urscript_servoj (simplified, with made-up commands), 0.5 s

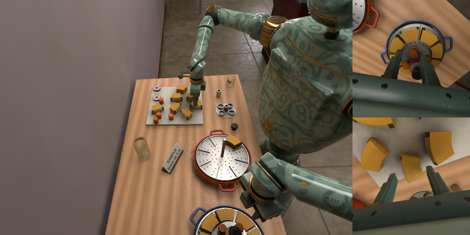R joints 92 69 -115 122 -129 81 62, 353 -320 79, 0 0 -100, -48 -88 0, 58. L joints 119 60 -117 114 128 -96 80, 420 301 227, 0 0 -100, -3 100 0, 36. Torso joints 399. Base. Camera 648 454 867, -15 -65 -75, -95 30 -7
right: servoj([1.6144, 1.2060, -2.0076, 2.1335, -2.2483, 1.4055, 1.0856])
right: rq_move(121)
left: servoj([2.0697, 1.0537, -2.0407, 1.9813, 2.2317, -1.6763, 1.4012])
left: rq_move(172)
set_torso([0.399])
set_base([0.000, 0.000, 0.0000])

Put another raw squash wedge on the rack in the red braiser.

right: servoj([1.5092, 1.1581, -2.0156, 2.0642, -2.2861, 1.3063, 1.1406])
right: rq_move(142)
set_base([0.000, 0.000, 0.0004])
